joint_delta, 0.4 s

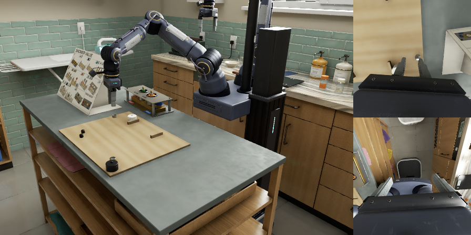R joints -42 10 -3 90 -15 92 39, 348 -80 367, 0 0 -100, 0 -100 0, 110. L joints 18 50 -85 87 56 66 -27, 239 647 93, 1 5 -100, 98 -21 0, 33. Torso joints 562. Base. Camera -947 1272 563, 70 -60 -38, -65 -76 1

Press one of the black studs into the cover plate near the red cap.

R500500500499500501500500 L738538581242529574479495 B500500500
